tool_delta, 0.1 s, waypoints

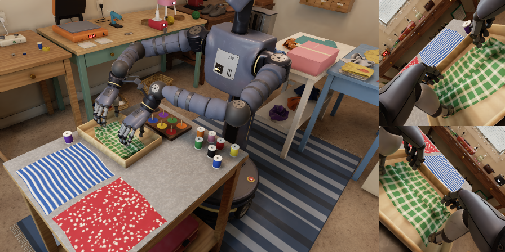R -296 690 962, -3 100 -7, -41 -8 -91, 78, tips 15 0 125, 21 93 125, 4 94 126, -12 92 122, -27 93 108. L -182 693 846, -6 100 -5, 76 8 64, 66, tips 15 -6 125, 21 -87 125, 4 -86 125, -12 -86 122, -28 -89 109. Base. Camera 1525, 4 59 81, 100 -7 0

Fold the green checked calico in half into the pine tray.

R502497501499500500491t500503500i500495500m500493500r500496500l500496501 L500502501498501500490t500496500i500505500m500506500r500506500l500506500 B500500500
